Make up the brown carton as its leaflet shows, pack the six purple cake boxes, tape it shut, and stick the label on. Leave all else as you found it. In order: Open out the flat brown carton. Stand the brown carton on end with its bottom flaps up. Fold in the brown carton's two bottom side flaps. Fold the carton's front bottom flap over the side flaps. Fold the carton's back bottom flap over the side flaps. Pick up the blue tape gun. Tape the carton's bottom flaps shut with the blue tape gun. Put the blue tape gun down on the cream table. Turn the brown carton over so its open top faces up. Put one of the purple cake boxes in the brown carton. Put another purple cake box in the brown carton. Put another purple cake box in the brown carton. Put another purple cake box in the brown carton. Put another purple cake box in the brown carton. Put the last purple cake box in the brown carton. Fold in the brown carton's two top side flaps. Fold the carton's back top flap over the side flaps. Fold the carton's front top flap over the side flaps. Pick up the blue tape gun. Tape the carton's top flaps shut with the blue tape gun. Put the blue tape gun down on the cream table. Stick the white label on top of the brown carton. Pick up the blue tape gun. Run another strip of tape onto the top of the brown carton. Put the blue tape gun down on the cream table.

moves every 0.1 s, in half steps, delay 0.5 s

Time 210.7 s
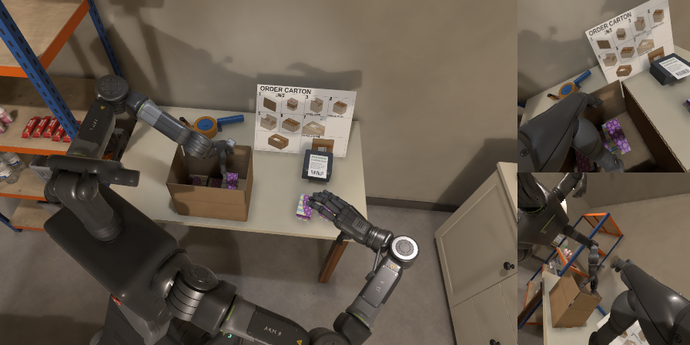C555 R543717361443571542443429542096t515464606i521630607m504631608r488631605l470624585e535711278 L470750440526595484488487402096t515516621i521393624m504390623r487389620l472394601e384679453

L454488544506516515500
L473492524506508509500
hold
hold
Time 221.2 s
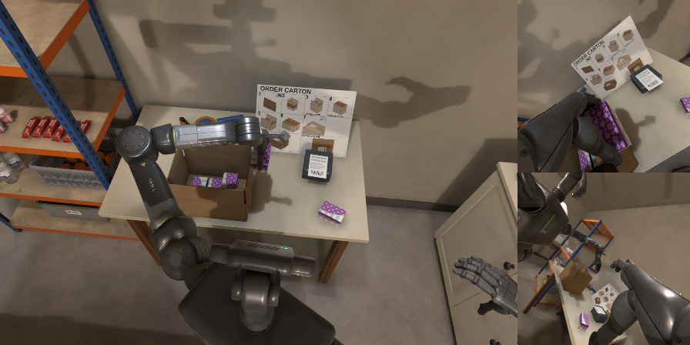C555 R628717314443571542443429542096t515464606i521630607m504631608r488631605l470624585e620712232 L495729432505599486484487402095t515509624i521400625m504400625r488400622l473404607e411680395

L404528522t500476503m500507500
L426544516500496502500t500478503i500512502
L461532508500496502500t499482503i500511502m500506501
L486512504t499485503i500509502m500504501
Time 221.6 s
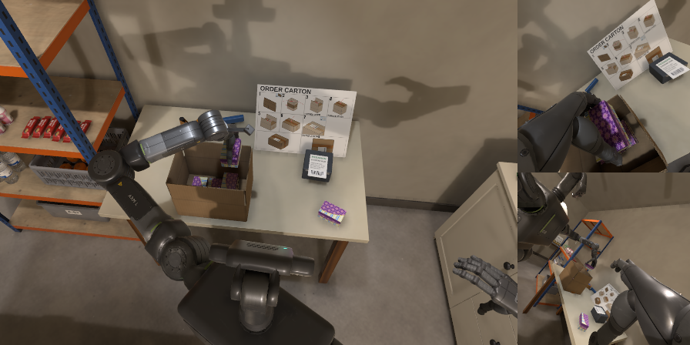C555 R627716314443571542443429542096t515464606i521630607m504631608r488631605l470624585e620712232 L469729438506599486487487402094t515508624i521399625m504400626r488400622l473404607e395692383

Lt499488503i500508502r501502500
hold
Lt500483503i500509502
Lt500481503i499511501m500505500r500503500
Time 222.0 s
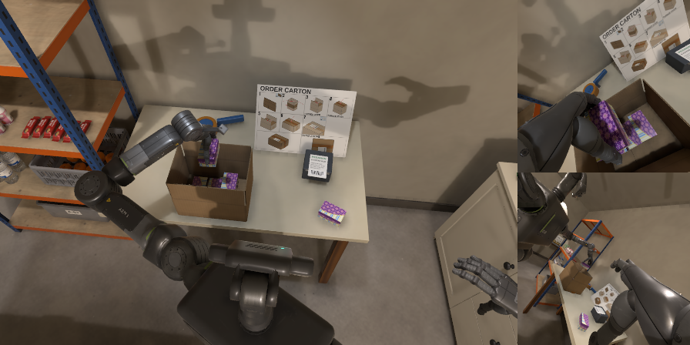C555 R627716314443571542443429542096t515464606i521630607m504631608r488631605l470624585e620712232 L453736441506599486491486401092t516507625i521400625m504400626r488400622l473404607e388699374

L502498500t500480503i499511502
L504498499t500481503r500504501
Lt500484503i500509502
Lt500486503
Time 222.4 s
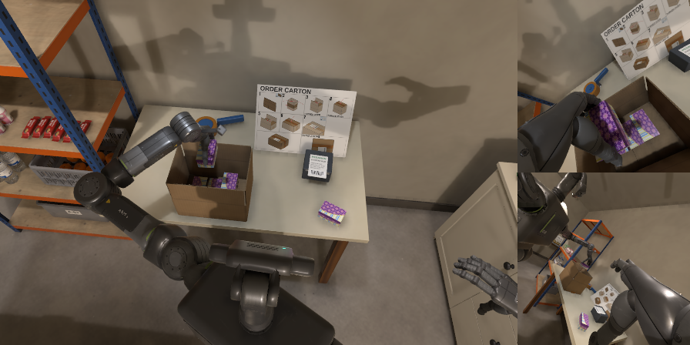C555 R627716314443571542443429542096t515464606i521630607m504631608r488631605l470624585e620712232 L453736441506599486491486401093t515508624i521400625m504400626r488400622l473404607e388699374

Lt500487503i500508502m500504501r500502500
hold
L500514500t499483503i500509501m500504500
L502544500t499480504i500511502m500505500r500503501
L502572500498500500500t499478504i500512502m500506500r500504501
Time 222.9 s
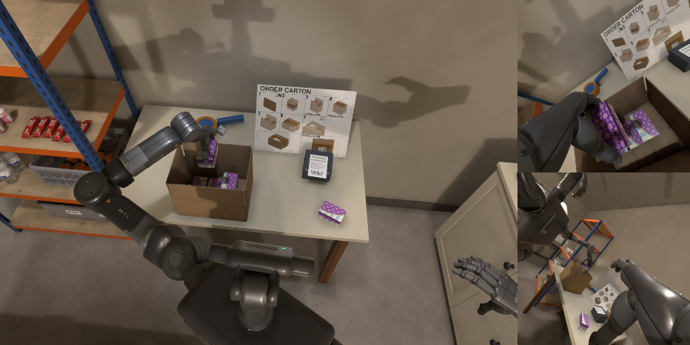C555 R627716314443571542443429542096t515464606i521630607m504631608r488631605l470624585e620712232 L454736441506599486491487401093t515508624i520400625m504400626r488400622l473404607e388699375

L502590500t500479503i500511502e499510494
L500596500t500481504r500503500
L500598500t500482503
L500600498i500510502m500505500
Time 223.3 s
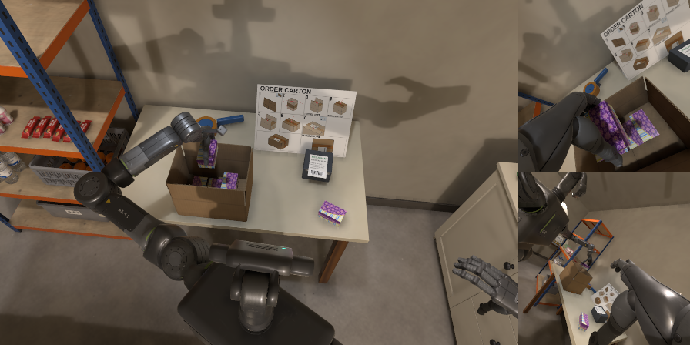C555 R627716314443571542443429542096t515464606i521630607m504631608r488631605l470624585e620712232 L454739441506599486491487401093t516508624i521400625m504400626r488400622l473404607e388699374

L500600500t500483503
L500592500r500504501
L500580500t499485503i500509502
L500560500t499486503m500504501r500503501
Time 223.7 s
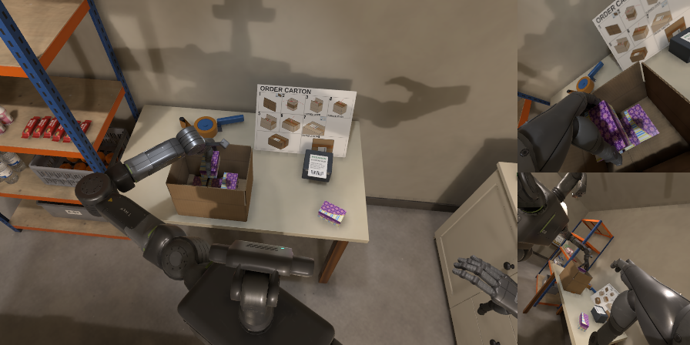C555 R627717314443571542443429542096t515464606i521630607m504631608r488631605l470624585e620712232 L454758441505599485491485401093t515508624i521400625m504400626r488400622l473404607e388700374

L500544500t499487503i500507502r501502500
L500526498t500484503i500508501
L500510500t500481503i500509501
Lt500478504i499511502m500506500r500503501
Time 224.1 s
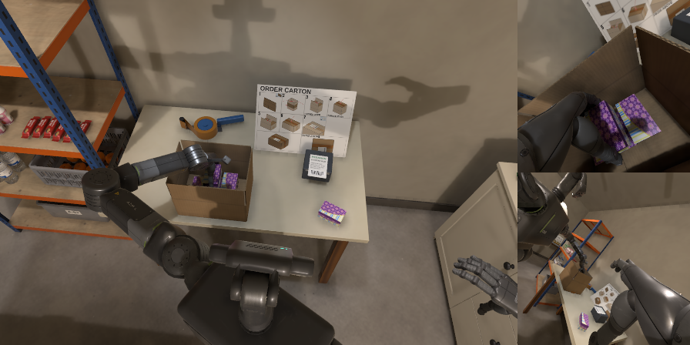C555 R627716314443571542443429542096t515464606i521630607m504631608r488631605l470624585e620712232 L454776441505599485491485402093t516508624i521400625m504400626r488401622l473404607e391698378

Lr500504501
Lt499482503
Lt500491502i500505501m500503500r500502500
Lt500499500i501500500m500499500r500499500
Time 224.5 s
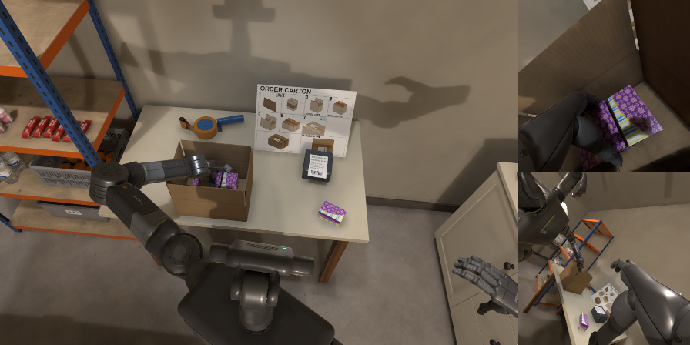C555 R627716314443571542443429542096t515464606i521630607m504631608r488631605l470624585e620712232 L454787441505599485491486401094t515509624i521400625m504400626r488401622l473404607e394697382

Lt501500500i500499500l500499500
Lt500501500i500498500m500498500r500498500l500498499
Lt500501500i500498500m500498500r500497500l500497499
Lt500502500i500498500m500497500r500497500l500497499
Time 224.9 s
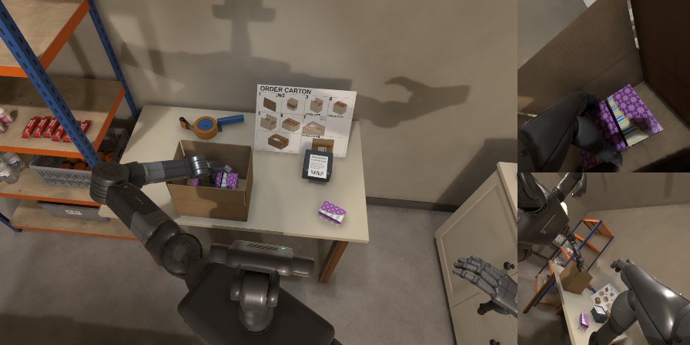C555 R627716314443571542443429542096t515464606i521630607m504631608r488631605l470624585e620712232 L454787441505599485491486401093t515508624i520400625m504400626r488401622l473404607e394697382

Lt500507497i500492497m500492497r500491498l500494496
Lt499506497l500491494
Lt499503498
Li500499499r500498499l499495497
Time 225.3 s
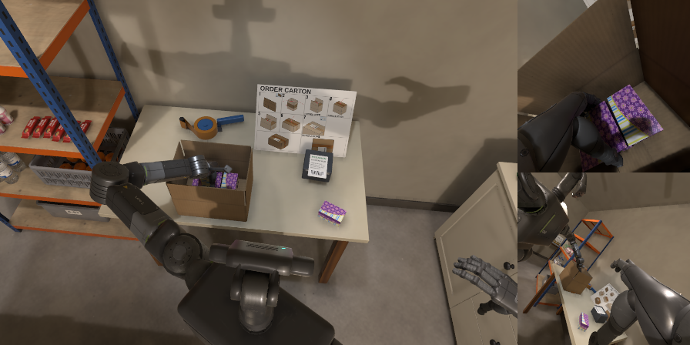C555 R627716314443571542443429542096t515464606i521630607m504631608r488631605l470624585e620712232 L454787441505599485491486401096t516510624i521397625m504398626r488399622l473403606e394697382

hold
hold
hold
hold
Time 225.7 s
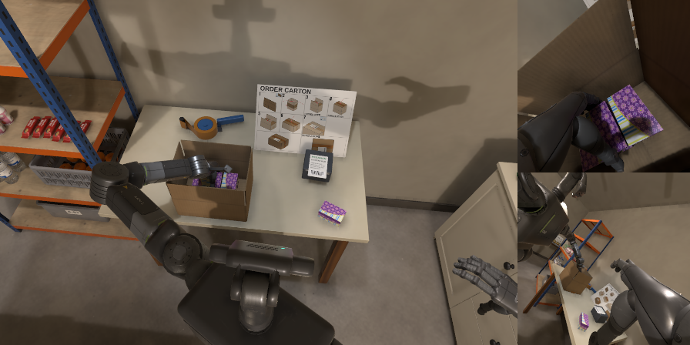C555 R627716314443571542443429542096t515464606i521630607m504631608r488631605l470624585e620712232 L454787441505599485491486401096t515517621i521390622m504391623r488390620l473395601e394697382

L500486500
L500460500
L500432500
L500414498
